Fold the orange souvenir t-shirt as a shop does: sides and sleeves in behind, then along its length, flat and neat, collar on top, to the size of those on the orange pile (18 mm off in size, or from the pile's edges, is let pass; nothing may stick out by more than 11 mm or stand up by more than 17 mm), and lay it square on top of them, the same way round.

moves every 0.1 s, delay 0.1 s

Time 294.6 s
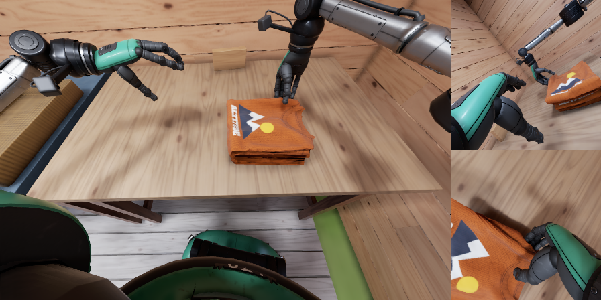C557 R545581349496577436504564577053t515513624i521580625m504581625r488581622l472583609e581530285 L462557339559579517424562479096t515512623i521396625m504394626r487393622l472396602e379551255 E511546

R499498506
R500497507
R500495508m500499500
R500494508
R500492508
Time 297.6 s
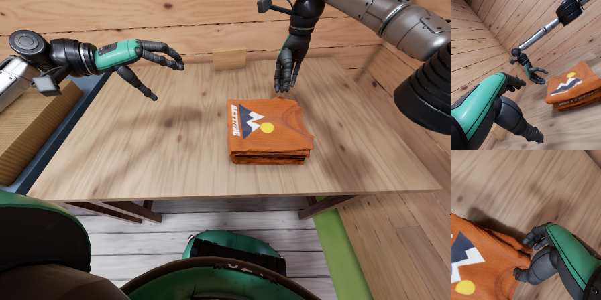C557 R544575357496577436504564577052t515513624i521580625m504580625r488581622l472583609e569527288 L462557339559579517424562479096t515512623i521396625m504394626r487393622l472396602e379551255 E511546

R501500496499499500500
R502501494499499501500
R501501492499498502500
R502502492499499502500
R502502492498498502500
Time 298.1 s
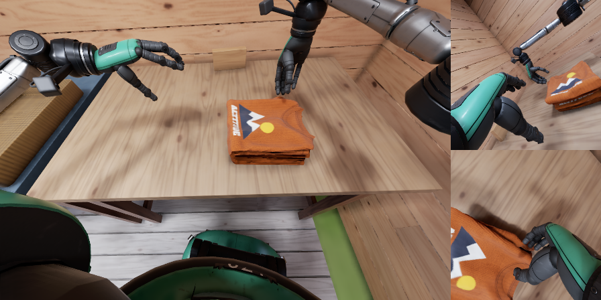C557 R545576354496576435501565576052t515513624i521580625m504580625r488581622l472583609e574528287 L462557339559579517424562479096t515512623i521396625m504394626r487393622l472396602e379551255 E511546

R501503493
R500504494499499501500
R500505495499499501500
R501506496
R500506497e504500499
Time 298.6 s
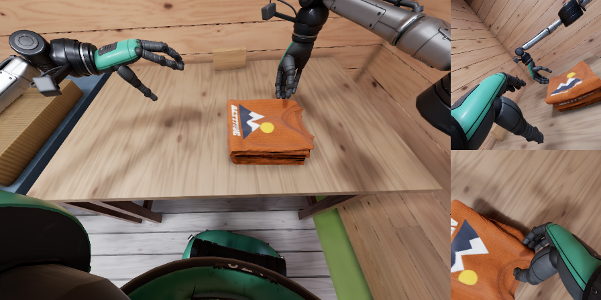C557 R545578351496574433498567574052t515513624i521580625m504580625r488581622l472583609e577530286 L462557339559579517424562479096t515512623i521396625m504394626r487393622l472396602e379551255 E511546

R500507498
R500506498
R500506498
R501505499
R500504499
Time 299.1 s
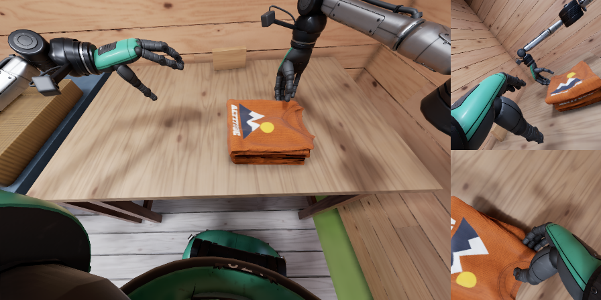C557 R545581350496574433498567574052t515513624i521580625m504580625r488581622l472583609e579530286 L462557339559579517424562479096t515512623i521396625m504394626r487393622l472396602e379551255 E511546

R500502500
hold
Rm500501500
R500500499
hold
hold
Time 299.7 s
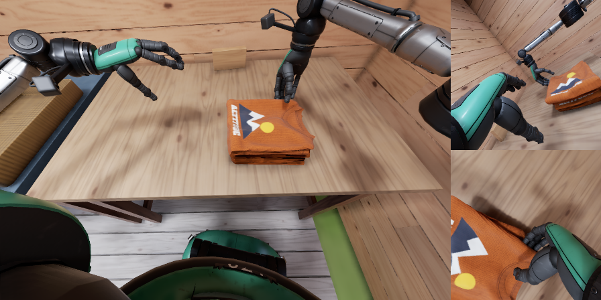C557 R545582350496574433498567574052t515513624i521580625m504580625r488581622l472583609e579530286 L462557339559579517424562479096t515512623i521396625m504394626r487393622l472396602e379551255 E511546

hold
hold
Rm499500500
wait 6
Rm501501500
hold
hold
hold
hold
Rm500500501
R500501499
hold
R500502498i499501499
R500502497
R500501496m499501500
R501501495i500501500
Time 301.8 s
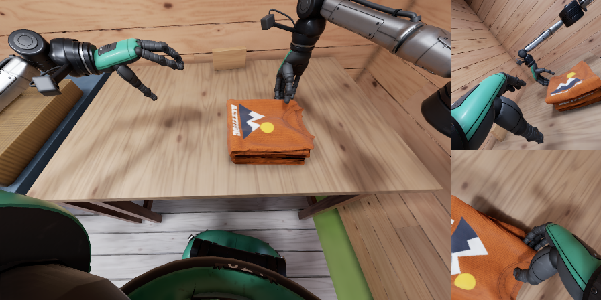C557 R545582350496575434498566575052t515513624i520580625m504580626r488581622l472583609e580531285 L462557339559579517424562479096t515512623i521396625m504394626r487393622l472396602e379551255 E511546

R501501495i500501501
R500501494m500501500
R500501493
R500501493i501500500
R501501494i501500500
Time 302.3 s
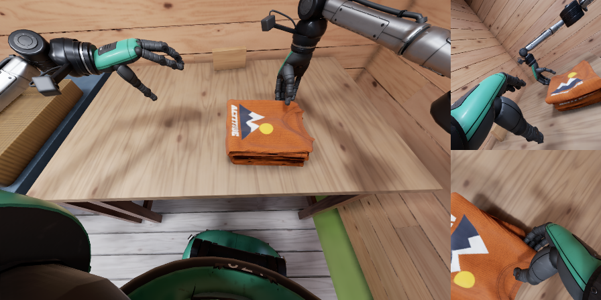C557 R545582347496575434499566575053t515513624i520581625m504580625r488581622l472583609e583531284 L462557339559579517424562479096t515512623i521396625m504394626r487393622l472396602e379551255 E511546

R500501494m501501500
R500501495
Ri501499500
hold
Ri500499501
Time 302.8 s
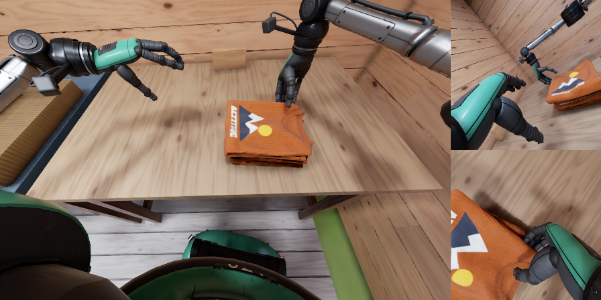C557 R546582346496575434499566575053t515513624i521581626m504581625r488581622l472583609e585531283 L462557339559579517424562479096t515512623i521396625m504394626r487393622l472396602e379551255 E511546

hold
Rm500501501
hold
hold
Rm499500500
Ri500499499
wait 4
Ri501500500
Rm500501500
hold
hold
hold
Rm501501501
Ri500500501
hold
hold
hold
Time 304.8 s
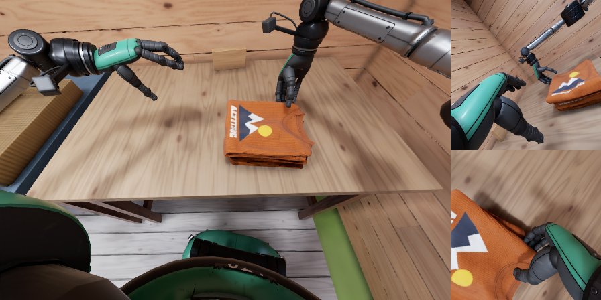C557 R546582346496574433499567575052t515513624i521580625m504580625r488581622l472583609e585531283 L462557339559579517424562479096t515512623i521396625m504394626r487393622l472396602e379551255 E511546

hold
hold
hold
hold
Ri500500499m499500499
hold
hold
hold
hold
Rm500500501
hold
Ri500500501
hold
hold
Rm501501500
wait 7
Rm499500500
Ri501501499
hold
hold
R500500499
hold
Ri500500501
hold
hold
hold
Rm500500501
hold
hold
Rm501500500
hold
hold
hold
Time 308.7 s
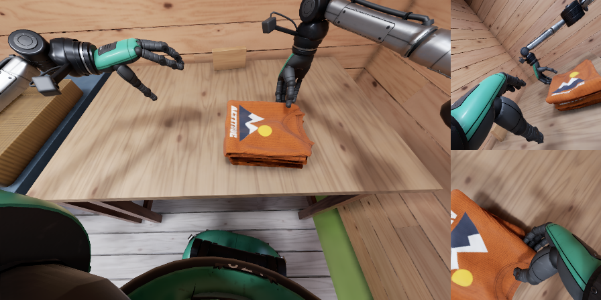C557 R546582346496574433499567575052t515513624i521580626m504580625r488581622l472583609e585531283 L462557339559579517424562479096t515512623i521396625m504394626r487393622l472396602e379551255 E511546

hold
hold
hold
hold
Rm499500500
hold
hold
hold
Rm500500499
hold
hold
Ri500499500
Rm500500501
hold
hold
hold
hold
hold
hold
Rm501500500
Ri499500500
hold
hold
hold
Ri501500500
Rm500501500
hold
Rm499501500
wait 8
Rm501500500
L502499499i500499500m500501500r500501500
L507500496499500501500
L513500493t500498501i500501500m500502500r500502500l500501501
Rm499500500 L518501491500501502500e498490502
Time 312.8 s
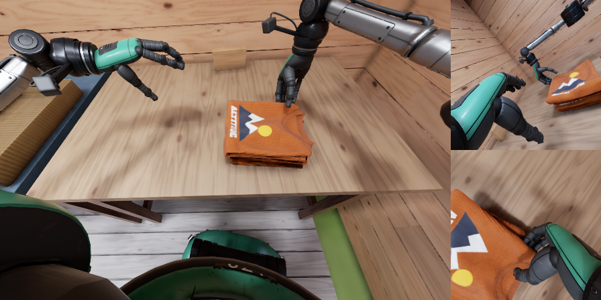C557 R546582346496574433499567574052t515513624i521580625m505581625r488581622l472583609e585531283 L464557338559579517424561478096t515512623i521395625m504394626r487394622l472396602e379550255 E511546

L520501491500501502500t500497501i500502501m500503500r500503500l500502501e498487504
L522501490500501503500r500502500e498484505
L524502488500501503500t500497501i500503501m500503500r500503500
L527502487500501503500t500495501i500503501m500499500l500502501e500490507
L529502486500501502500t500499500i500501500m500500499r500501500l500501500e502493510
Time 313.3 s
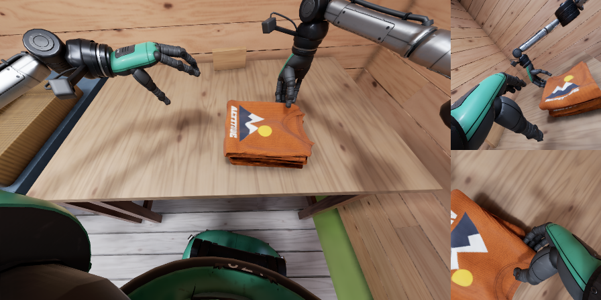C557 R546582346496574433499567574052t515513624i521580625m504580625r488581622l472583609e585531283 L474558333555582515421557480095t515508624i521399626m504398626r488398622l472398603e378543258 E511546

Rm500500501 L531502485500502503500t500497500i500502500m500499500r500503500l500501501e504500513
L532502484499502503500t500491502i500504501m500504500r500505500l500504502
L535502483499502503500t500497500i500502500r500503500
L536503482499502504500t500497499i500503499m500505500r500505500l500506503
L537504481500502504500t500501499m500505500r500504500l500499500
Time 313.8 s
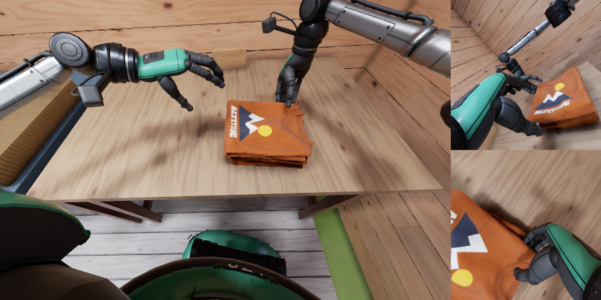C557 R546582346496574433499567575052t515513624i521580625m504580626r488581622l472583609e585531283 L490560325551585512417553481084t515501626i521403626m504401625r488402621l472403606e382548266 E511546

L538504481500502504500t500499499i500502499m500505500r500505500l500503502
L539505479500502504500t500496500i500505500m500505500r500505500
Rm501500500 L541505479500502504500i500506500m500505500r500505500
L543506478500501504500t500495500i500506500m500505500r500505500l500502501
L544506478500501504500t500496500i500506500m500508500r500505500l501507502
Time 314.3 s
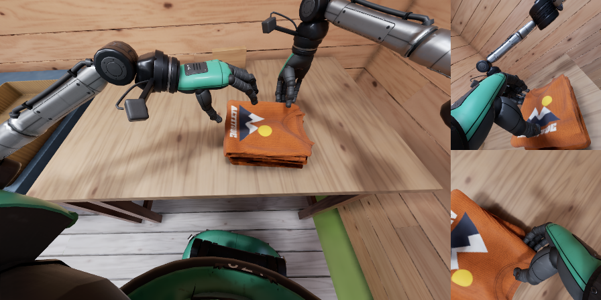C557 R546582346496574433499567575052t515513624i521580625m504580626r488581622l472583609e585531283 L510562315545589510413546484074t515498624i521409625m504408625r488410621l472406608e395559280 E511546

Ri499500500m500500499 L545506478500501504500t500496500i500506500m500505500r500505500l501508502
L544507477500501504500t500493500i500506500m500507500r500505500l500507501
L541508476500501504500t500491500i500505500m500505500r500505500l500505500
L536510475500501503500t500493500i500505500m500505500r500505500l500504500
Ri500501500 L530512473500501502500i500505500m500505500r500505500l500504500
